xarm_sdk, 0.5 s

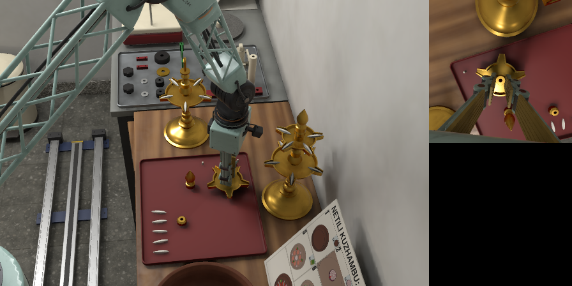R 430 -632 53, 0 0 -100, -91 42 0, 22. Camera -563 -461 1283, 67 -9 -74, -11 -99 2
arm.set_servo_cartesian([429.5, -632.1, 52.9, -180.0, 0.1, -115.0])
arm.set_gripper_position(105)

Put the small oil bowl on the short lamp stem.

arm.set_servo_cartesian([464.1, -617.3, 164.0, -180.0, 0.2, -107.1])
arm.set_gripper_position(78)
